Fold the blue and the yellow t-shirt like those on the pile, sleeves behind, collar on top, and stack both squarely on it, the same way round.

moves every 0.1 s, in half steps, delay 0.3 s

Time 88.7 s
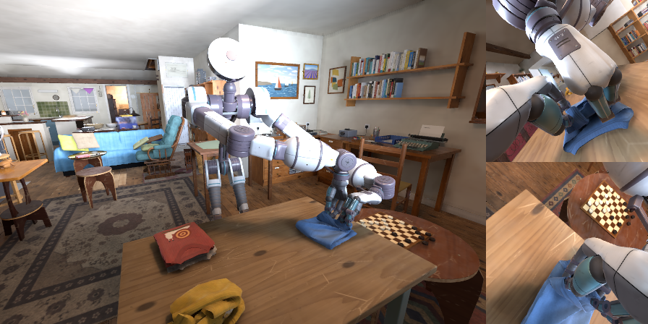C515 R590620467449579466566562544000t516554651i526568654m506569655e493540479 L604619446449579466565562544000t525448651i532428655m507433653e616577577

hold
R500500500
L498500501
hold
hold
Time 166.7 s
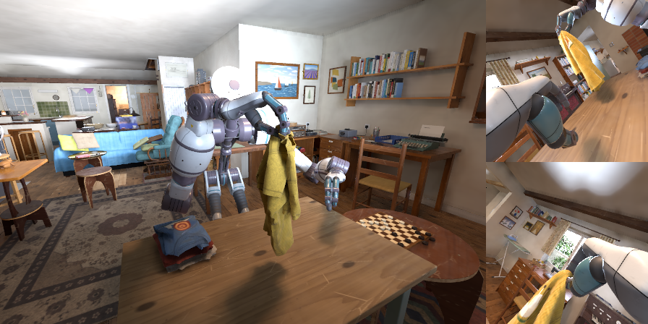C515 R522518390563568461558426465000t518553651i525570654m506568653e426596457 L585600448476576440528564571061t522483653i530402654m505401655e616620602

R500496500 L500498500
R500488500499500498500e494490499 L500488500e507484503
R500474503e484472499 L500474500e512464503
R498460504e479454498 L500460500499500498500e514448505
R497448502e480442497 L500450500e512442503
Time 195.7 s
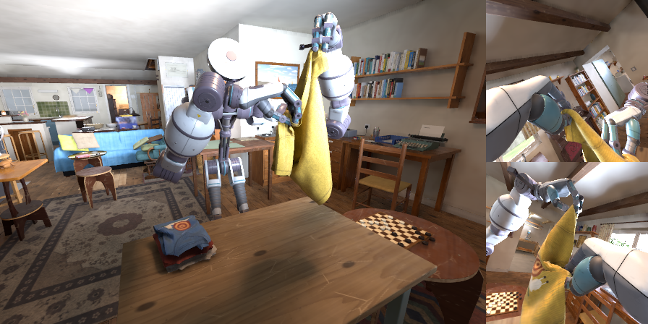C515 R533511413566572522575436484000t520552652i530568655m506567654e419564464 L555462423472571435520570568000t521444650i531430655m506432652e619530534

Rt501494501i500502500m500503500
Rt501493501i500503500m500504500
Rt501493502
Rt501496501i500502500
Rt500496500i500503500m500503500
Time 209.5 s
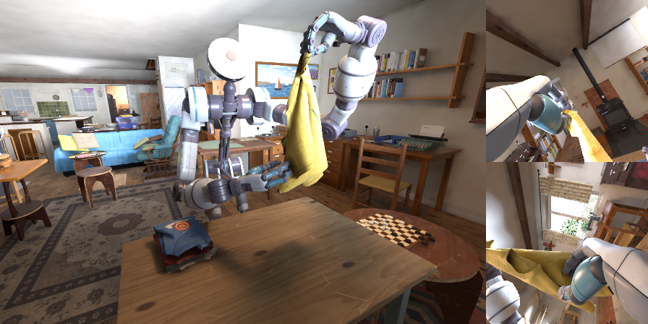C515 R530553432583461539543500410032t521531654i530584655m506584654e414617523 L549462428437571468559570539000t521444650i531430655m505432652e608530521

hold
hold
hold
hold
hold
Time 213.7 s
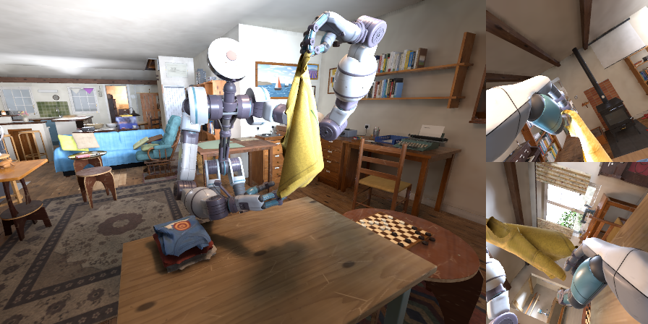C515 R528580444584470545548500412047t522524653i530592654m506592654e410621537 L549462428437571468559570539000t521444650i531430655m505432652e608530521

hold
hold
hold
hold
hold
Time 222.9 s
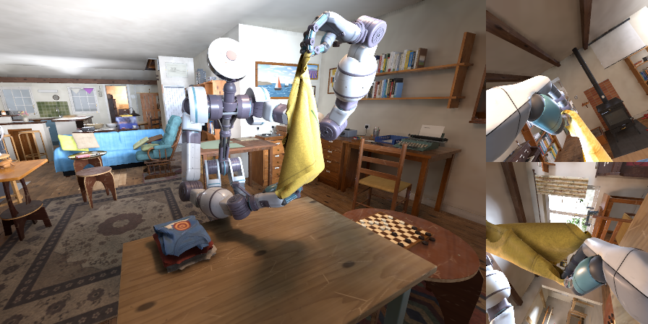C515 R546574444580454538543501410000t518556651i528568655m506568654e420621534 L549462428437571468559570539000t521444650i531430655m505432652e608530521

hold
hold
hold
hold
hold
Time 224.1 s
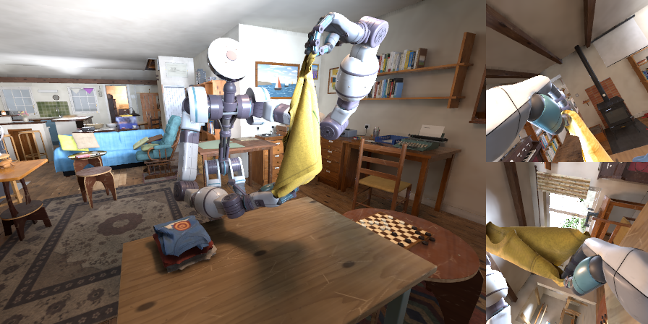C515 R540573441584463540543499410000t518556651i528568655m506568654e408617526 L555462431439572468557569545000t521444650i531430655m505432652e612530526

R468488479490500517500e443466459 L534508513509492499500
R468484476490500517500e445462458 L533508511506492498500
R469486478490500517500e447462457 L531510512506492498500
R471486477490502517500e449460458 L533514511509492499500
R471482477489502515500e451458459 L534516510509492499500
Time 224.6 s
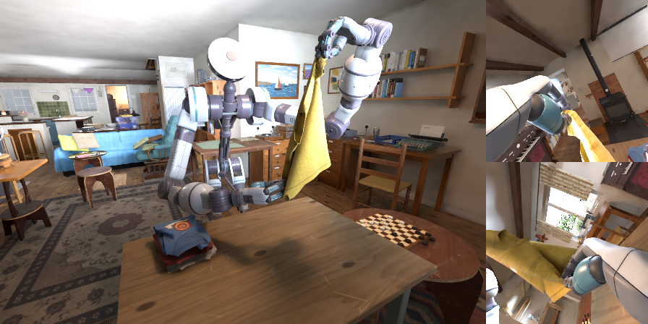C515 R531571436588480543543497410000t518556651i528568655m506568654e393609515 L564464435442575469555565553000t521444650i531430655m505432652e617529532

R472480476487500517500e456456460 L533514508506492498500
R472484476489500518500e459456461 L533516508506492498500
R474478474490500517500e462454461 L531516509506494498500
R474478474490500517500e464452464 L530518508507494500500
R474478474490500517500e467452465 L530518508507492500500
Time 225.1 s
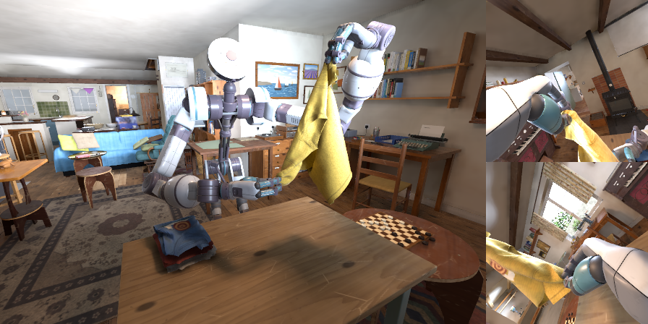C515 R524567429590498543543495410000t518556651i528568655m506568654e381598504 L573468437445578469552560561000t521444650i531430655m505432652e621530538

R477476475489500515500e470454465 L531520505508492497500
R480478475490500517500e475456466 L531524505508492497500
R478474474490500517500e478454466 L530522503506492498500
R478474474490500517500e479454468 L530524503507492500500
R481474474489500515500e482454469 L530524503507492500500
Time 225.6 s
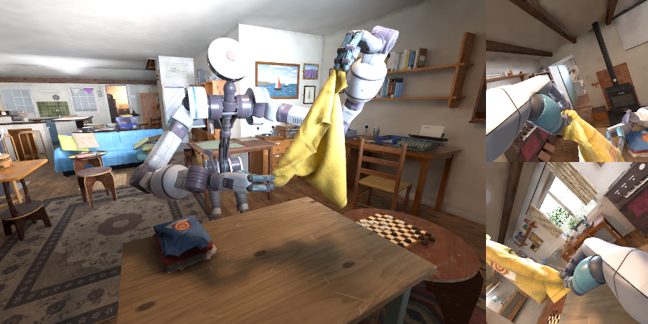C515 R517562423589515542543493410000t518556651i528568655m506568654e373586495 L581473439448580471548555568000t521444650i531430655m505432652e625530544

R483472473489500515500e488456469 L527526503508492497500
R484470472490500517500 L526528501508492497500
R484472472489500518500 L527528500506492498500
R486470471489502518500 L526528498507492500500
R487468472490502517500 L523528498507492500500
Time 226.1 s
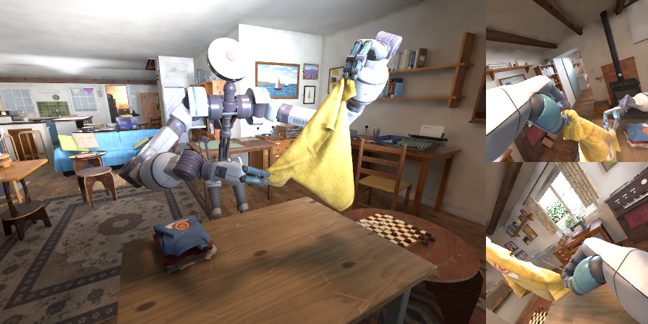C515 R512556415586532540545491411000t518556651i528568655m506568654e369574487 L589480440451583473543550575000t521444650i531430655m505432652e628532550

R487468472490500517500 L523530498506492498500
R489470471490500517500 L525532497508492497500
R490468470489500515500 L524532495508492497500
R493466470489500515500 L523532494506492498500e507502517
R494466472490500517500 L521534495506492498500e507502517
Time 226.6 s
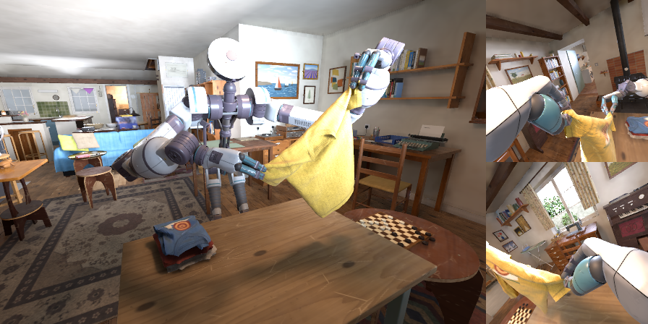C515 R508549408580549536546490412000t518556651i528568655m506568654e369563479 L596488440454585474538545581000t521444650i531430655m505432652e629533554

R496464471490500517500 L521532495507492500500e505504514
R496464471490502517500 L520534493507492500500e503506510
R498466470489502518500 L519536489506492498500e501506509
R499466468489500518500 L519536489506492498500
R500464470489500515500 L516536488506492498500
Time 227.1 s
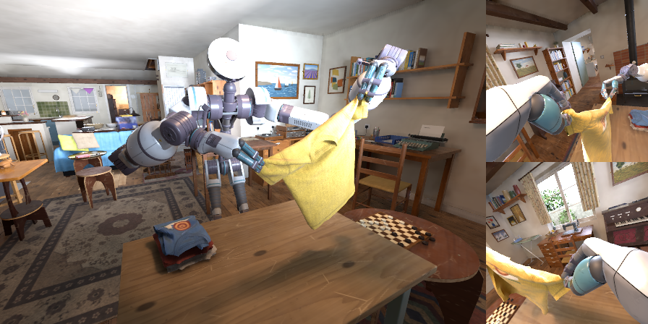C515 R507540399572563531547489413000t518556651i528568655m506568654e372553472 L602497438456587477532539586000t521444650i531430655m505432652e631535558

R502464472489500515500 L516538488508492497500
R503464470490500517500 L515538487508492497500
R505462469490502517500 L514538485506492498500
R508462470489502518500 L513538483507492500500
R509462471487500517500 L513538483507492500500
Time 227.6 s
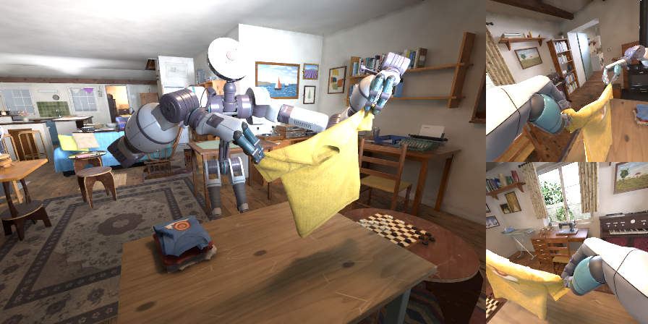C515 R506531391561575524549487414000t518556651i528568655m506568654e379543465 L606507435459589480527533591000t521444650i531430655m505432652e631536559

R510462470489500515500 L511538482506492498500
R509466471490502517500 L511538482506492498500
R507476483 L506524488
hold
hold
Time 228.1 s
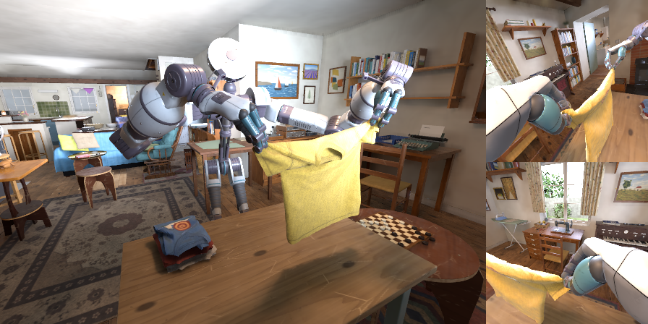C515 R508522383549585516550487414000t518556651i528568655m506568654e387532458 L610518431461591483520527594000t521444650i531430655m505432652e630538558

hold
hold
hold
R502502499 L503500500
L503500500
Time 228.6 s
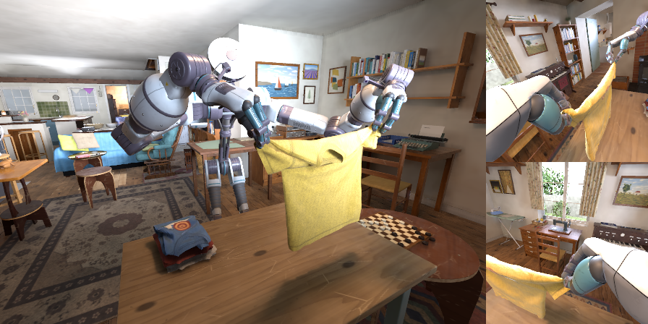C515 R508520381547587514550487414000t518556651i528568655m506568654e388530458 L610520430462591483519526595000t521444650i531430655m505432652e629539558

hold
R500500500 L500500500
hold
hold
hold
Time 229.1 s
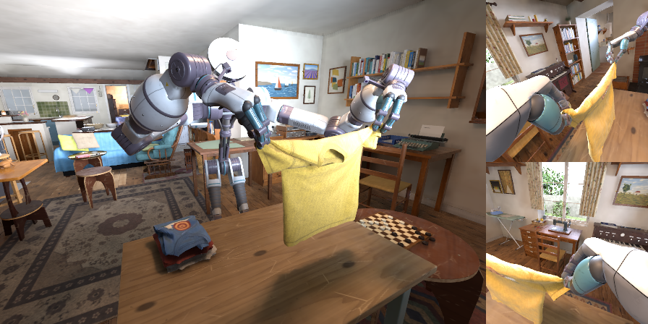C515 R508520381547587514550487414000t518556651i528568655m506568654e388530458 L611520430462591483519526595000t521444650i531430655m505432652e630539558

hold
hold
hold
hold
hold
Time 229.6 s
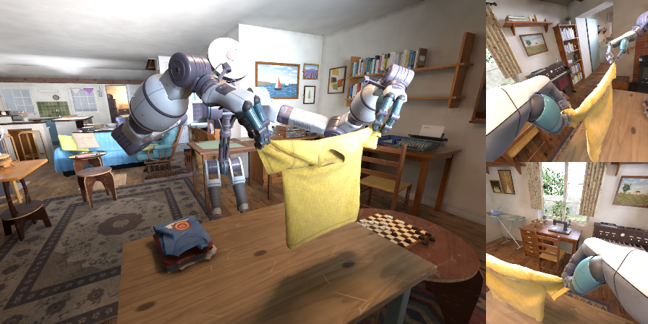C515 R509520381547587514550487414000t518556651i528568655m506568654e388530458 L611520430462591483519526595000t521444650i531430655m505432652e630539558

hold
hold
hold
hold
hold
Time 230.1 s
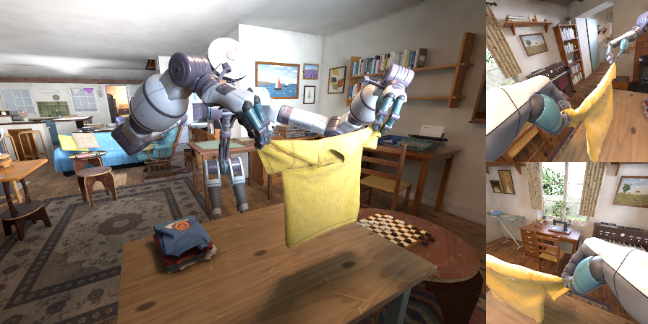C515 R509520381547587514550487414000t518556651i528568655m506568654e388531458 L611520430462591483519526595000t521444650i531430655m505432652e630539558

hold
hold
hold
hold
hold
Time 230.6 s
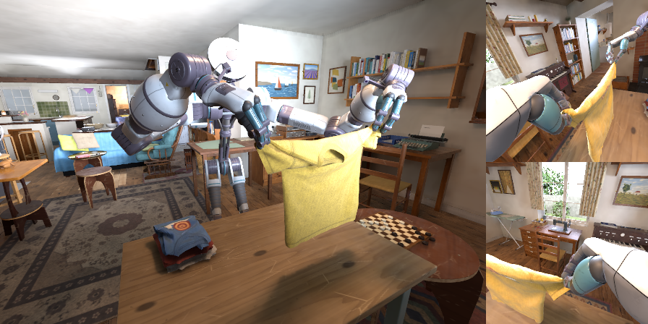C515 R509520381547587514550487414000t518556651i528568655m506568654e388530458 L611520430462591483519526595000t521444650i531430655m505432652e630539558

hold
hold
hold
hold
R513504488497498500500 L515504487
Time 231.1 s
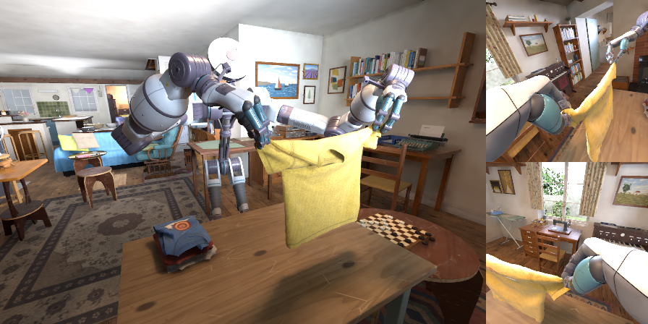C515 R509520381547587514550487414000t518556651i528568655m506568654e388530458 L611520430462591483519526595000t521444650i531430655m505432652e630539558

R528510474496498498500 L528510474498500501500
R535514467496500498500e532498489 L535514467
R534514465496502498500 L537514466497500500500
R534510468494500499500 L535510467497500500500
R533510471493500497500 L533508471
R533510471 L533510471497500500500
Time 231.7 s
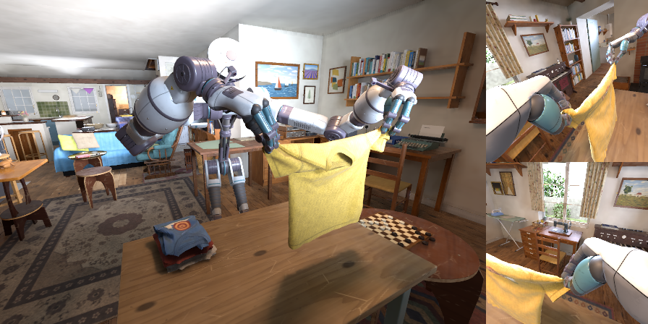C515 R515523375548587512550484415000t518556651i528568655m506568654e395531456 L618523423461590482519527594000t521444650i531430655m505432652e627538553

R530514470496502498500 L534514468
R527518468494500499500 L527518466497498500500e491488477
R520522466493500497500 L520522466497498500500
R516524464493502497500 L518522467
R514524465494502499500 L517520465497500500500
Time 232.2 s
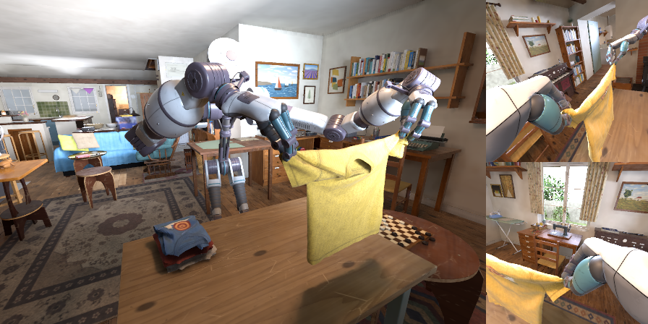C515 R524526367550586509550480416000t518556651i528568655m506568654e405531454 L626526415461590480519529594000t521444650i531430655m505432652e624535545

R515522467494500499500 L516520464
R515524467494500499500 L515526467
R513528473493502500500 L513528473497498500500
R509532481492502499500 L511532482494498499500
R506534488492502499500e498516504 L508534487494500499500
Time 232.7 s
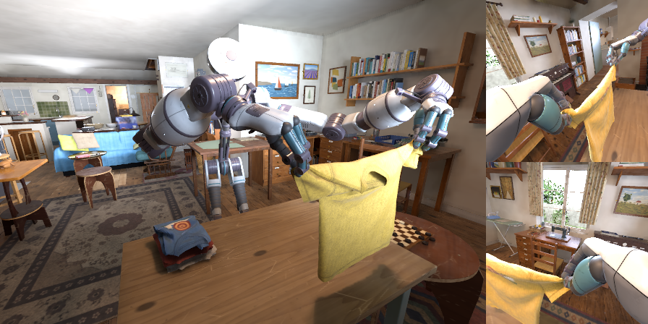C515 R528533357551586505550475417000t518556651i528568655m506568654e412533453 L631532406460589479519530593000t521444650i531430655m505432652e620533537

R505532489492502499500 L505532489496500501500
R498528504 L498530504496500501500
R490528520497500500500 L492528520
R487522529497500500500 L488522528
R486518532497500500500 L485518531
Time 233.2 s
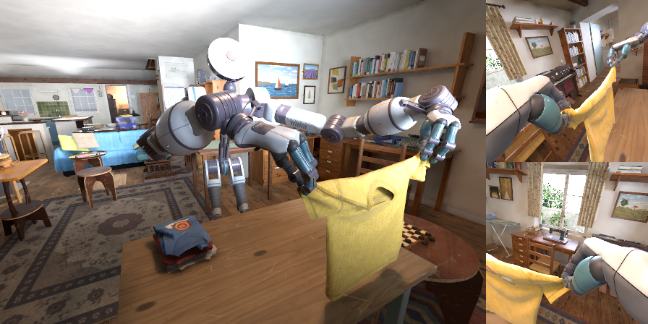C515 R530540354552586499548470418000t518556651i528568655m506568654e413536454 L632540402460588476519534592000t521444650i531430655m505432652e618535535

R485522531 L483524532498500501500
R487526529498500501500 L487526529
R488528531 L485528531498500501500e516530545
R486528535498500501500 L485528533
R483530537 L485532538497500500500
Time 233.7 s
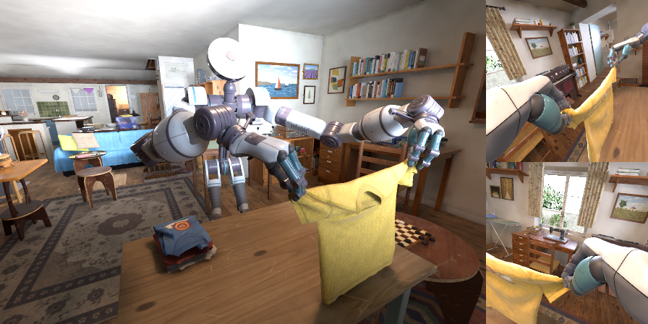C515 R526547361552586497548468418000t518556651i528568655m506568654e405543457 L629546410461588474518535592000t521444650i531430655m505432652e620545545

R483528537497500500500e459518518 L483530537
R483532537 L481530536
R483532535 L481532536500500500500
R484536536498500501500 L483536537499500498500
R484538539497500502500 L482538540
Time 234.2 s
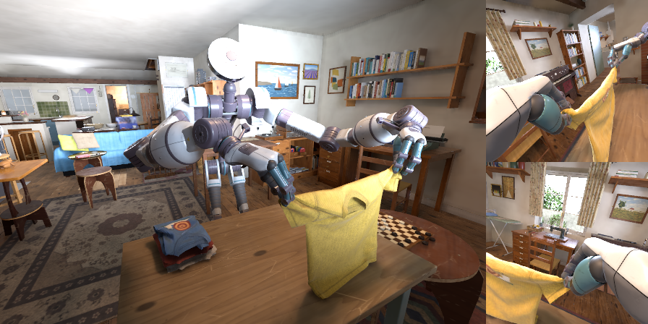C515 R522555371551586494547466419000t518556651i528568655m506568654e393550462 L624555420461588472518537591000t521444650i531430655m505432652e624555560

R483538542496500501500 L482538540498500501500
R481538541496500501500 L482540540498500501500
R481540541496500501500 L482540540497500500500
R482538540 L481538539
R484536536497500502500 L483536535499500498500
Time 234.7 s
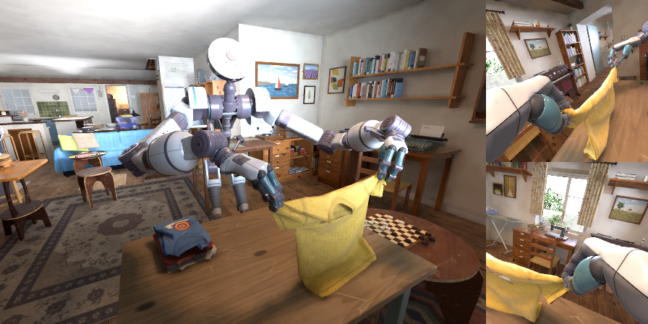C515 R517565381551586491547464419000t518556651i528568655m506568654e383557468 L619565430462588470518538591000t521444650i531430655m505432652e626562574

R486532532 L485532531
R487532529498500501500e475512520 L487532529
R488532528497500500500e475514520 L487534529499498498500
R487534529496500501500e476516522 L487532529e503504542
R485534531 L485532531499500498500e502504540
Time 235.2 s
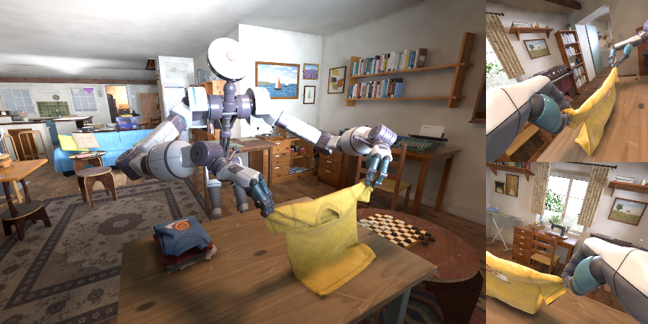C515 R513574390550586488547462420000t518556651i528568655m506568654e377562474 L615573438464588469518539590000t521444650i531430655m505432652e626565584

R488528531498502501500 L485530531e501504539
R487532529498502501500 L485534531499500498500
R487534529497500502500 L486532528
R487532529 L487530529499498498500
R488532531498500501500 L485532531
